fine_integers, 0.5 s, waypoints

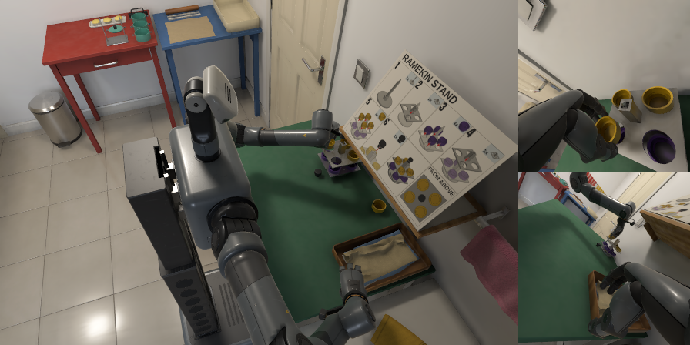R 378 -293 96, 21 18 -96, 39 89 25, 58, tips 17 10 124, 27 84 125, 6 84 124, -16 84 121. L 582 278 133, 0 2 -100, -73 -68 -1, 46, tips 17 -16 124, 26 -78 125, 6 -78 125, -15 -72 121. Base. Camera 5 -607 1148, 18 62 -77, 95 -30 -1
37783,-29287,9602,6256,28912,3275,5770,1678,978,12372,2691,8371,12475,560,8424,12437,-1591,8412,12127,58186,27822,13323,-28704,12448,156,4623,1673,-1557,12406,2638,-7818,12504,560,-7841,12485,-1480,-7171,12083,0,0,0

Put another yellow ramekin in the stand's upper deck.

37735,-29267,9634,6253,28909,3278,5802,1683,951,12372,2656,8393,12474,560,8442,12441,-1557,8434,12127,58479,27826,13323,-28676,12445,81,3054,1728,-2412,12245,2638,-7367,12405,560,-7631,12455,-1488,-7164,12087,1,1,2
